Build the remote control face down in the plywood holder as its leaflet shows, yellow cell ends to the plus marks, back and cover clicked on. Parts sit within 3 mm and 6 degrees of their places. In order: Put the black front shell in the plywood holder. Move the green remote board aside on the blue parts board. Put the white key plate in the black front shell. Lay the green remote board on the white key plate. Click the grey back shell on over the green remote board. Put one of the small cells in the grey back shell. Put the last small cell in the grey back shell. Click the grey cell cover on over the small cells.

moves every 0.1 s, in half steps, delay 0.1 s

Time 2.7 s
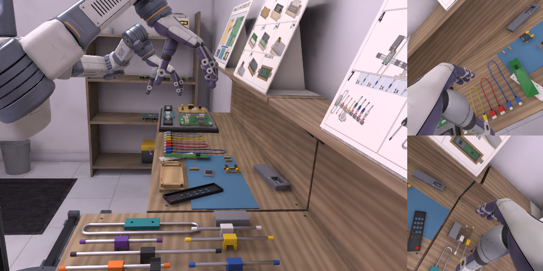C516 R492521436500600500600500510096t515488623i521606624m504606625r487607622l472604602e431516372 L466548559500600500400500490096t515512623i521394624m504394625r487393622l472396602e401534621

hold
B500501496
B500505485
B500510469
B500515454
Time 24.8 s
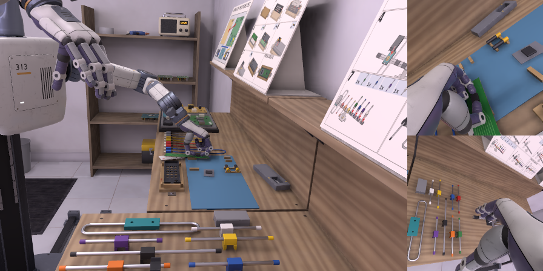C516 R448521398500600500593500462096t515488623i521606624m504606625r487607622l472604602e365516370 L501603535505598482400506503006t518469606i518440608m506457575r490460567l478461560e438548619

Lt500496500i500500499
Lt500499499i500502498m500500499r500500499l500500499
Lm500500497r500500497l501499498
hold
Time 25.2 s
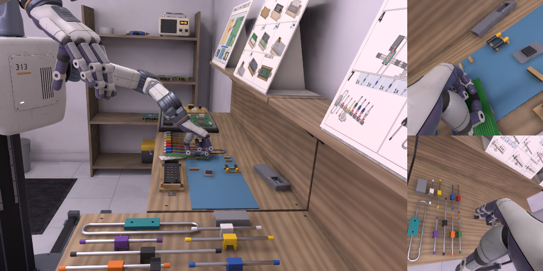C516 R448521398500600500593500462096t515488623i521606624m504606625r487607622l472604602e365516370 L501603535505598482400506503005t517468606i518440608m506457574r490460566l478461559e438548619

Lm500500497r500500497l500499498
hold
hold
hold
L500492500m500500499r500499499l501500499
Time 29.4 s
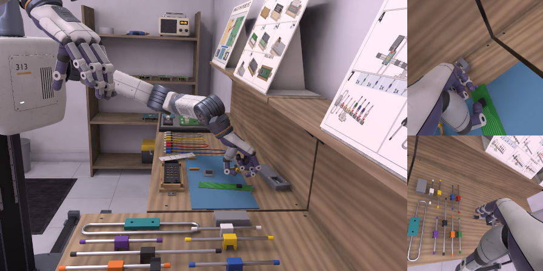C516 R448521398500600500593500462096t515488623i521606624m504606625r487607622l472604602e365516370 L533596477498599486400499505013t517473606i517433608m506457574r490460566l479461560e466555556

L465484546502524500500t499506501
L451484566504536498500
L441484579504544498500t500500499
L430486589504550498500e470484628
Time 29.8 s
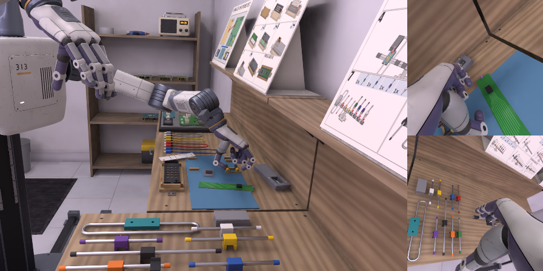C516 R448521398500600500593500462096t515488623i521606624m504606625r487607622l472604602e365516370 L526593485498599488402500520030t516484608i516422608m506457574r490460566l479461560e464556569

L424486595504554498500
L423490599506554499500
L423492599506554499500
L423496599504556502500
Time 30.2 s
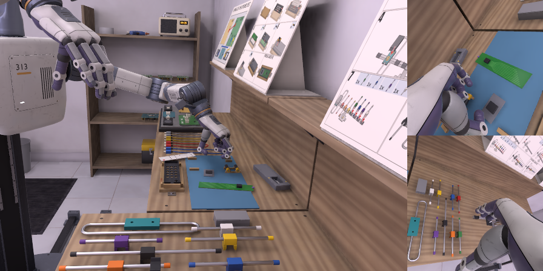C516 R448521398500600500593500462096t515488623i521606624m504606625r487607622l472604602e365516370 L512590504497600493415501552030t516484607i516422608m506457574r490460566l479461560e457552595

L423500599504556502500
L426504595502554502500
L432508588502550502500
L444514573502542504500
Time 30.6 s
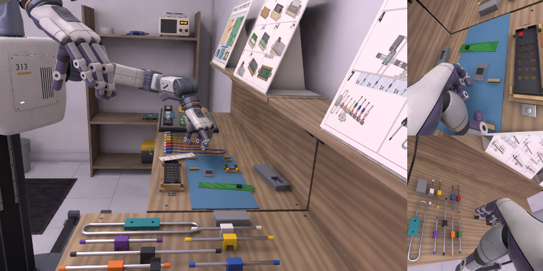C516 R448521398500600500593500462096t515488623i521606624m504606625r487607622l472604602e365516370 L497590523495600498439499579030t516484607i516422608m506457574r490460566l479461560e444545615

L456518557502532504500
L472520535500520502500
L486518520500510502500
L495514509
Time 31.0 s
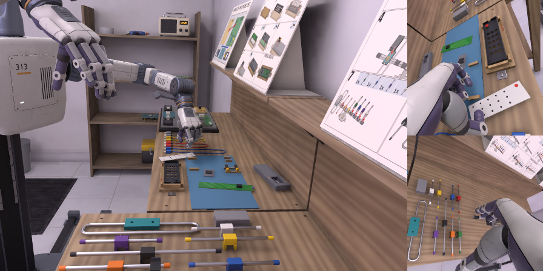C516 R448521398500600500593500462096t515488623i521606624m504606625r487607622l472604602e365516370 L487593535494600500459498591030t516484607i516422608m506457574r490460566l479461560e435539624

L500506502
hold
hold
hold
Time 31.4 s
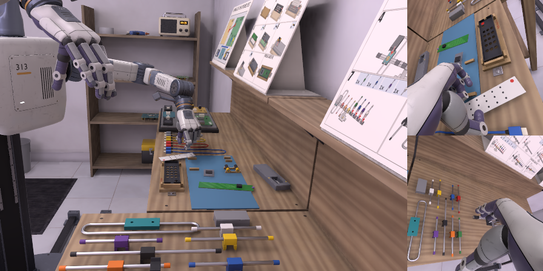C516 R448521398500600500593500462096t515488623i521606624m504606625r487607622l472604602e365516370 L487595536493600500460497592030t516484607i516422608m506457574r490460566l479461560e434539625

L500506500
L498514500502500500500
L498526500
L498536498502500502500
L500538500502500502500
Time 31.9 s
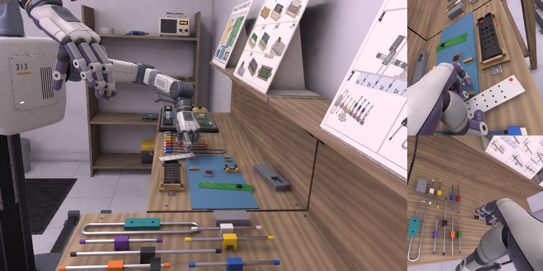C516 R448521398500600500593500462096t515488623i521606624m504606625r487607622l472604602e365516370 L486597536493600501460496592030t516484607i516422608m506457574r490460566l479461560e435540624

L500534500
L500524500
L500518500502500500500
L500508500
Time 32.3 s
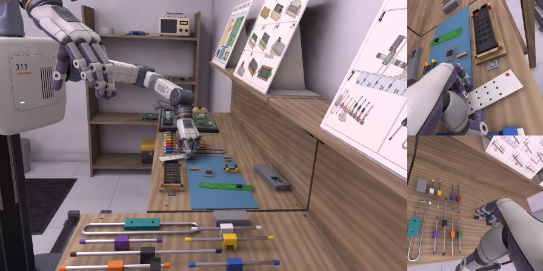C516 R448521398500600500593500462096t515488623i521606624m504606625r487607622l472604602e365516370 L486604536492600502460495592030t516484607i516422608m506457574r490460566l479461560e435542623

hold
hold
Lt501496499i500505500
Lt501495499
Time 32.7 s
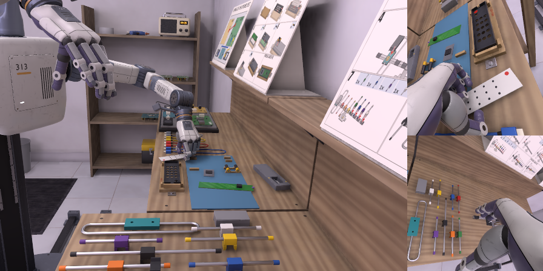C516 R448521398500600500593500462096t515488623i521606624m504606625r487607622l472604602e365516370 L486605536493600503460495592030t516484607i516422607m506457574r490460566l479461560e435542623

Lt501495500i501505500
Lt500499500i500501500
Lt500498500i500503499m500500497r500499498l500500498
Lt500497499i500503499r500500497l501500497
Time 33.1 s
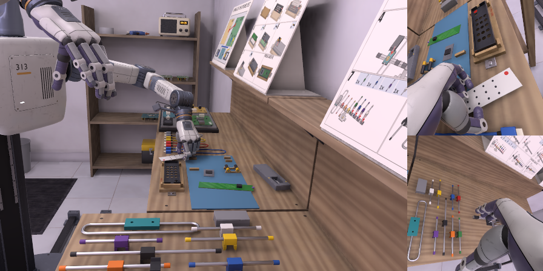C516 R448521398500600500593500462096t515488623i521606624m504606625r487607622l472604602e365516370 L486605536492600503460494592022t516479606i517427607m506457574r490460566l479461560e435542623

Lm500500497
Lt500496499i500503499m500500497r500500497l501500497
Lm500500497r500500497
Lm500500497l500500498
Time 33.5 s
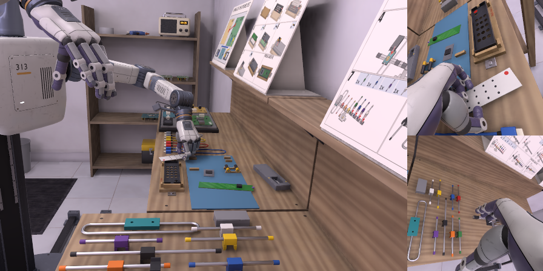C516 R448521398500600500593500462096t515488623i521606624m504606625r487607622l472604602e365516370 L486605536492600503460494592020t516478606i517429607m506457570r491460562l479461556e435542623

Lm500500497r499500497l500500498
Lm500500497l500499498
Lr500499498
Li500503500m500499499l500499499
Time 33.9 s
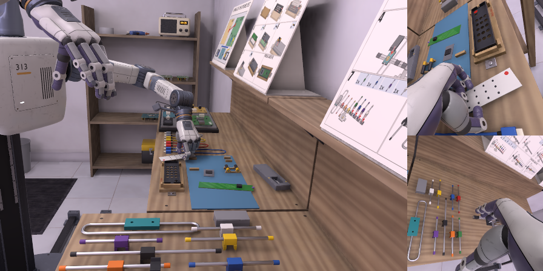C516 R448521398500600500593500462096t515488623i521606624m504606625r487607622l472604602e365516370 L486605536493600503460494592020t516478606i517429607m506456566r490460559l479460553e435542623

L500494500t501497499m500499499r500498499
L500482500
L500472500t501496499i501504499
L500468500
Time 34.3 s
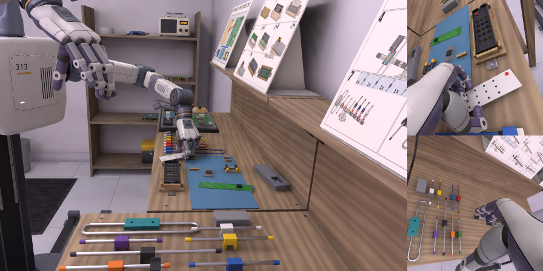C516 R448521398500600500593500462096t515488623i521606624m504606625r487607622l472604602e365516370 L486602536493600503460494592020t517477606i517429607m506456565r490458558l479459553e435542623

L500476500
hold
L500496498
hold
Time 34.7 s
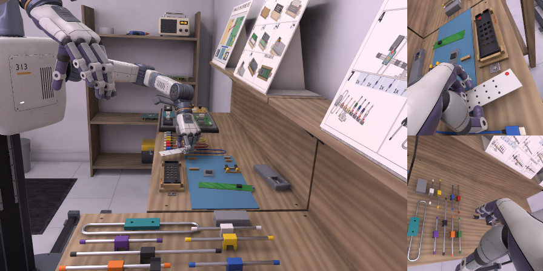C516 R448521398500600500593500462096t515488623i521606624m504606625r487607622l472604602e365516370 L486599536492600503460494592020t517477606i517429607m506456565r490458558l479459553e435541624

hold
L500492498
L499486494500496500500
L498478482500484498500
L494474468500470496500
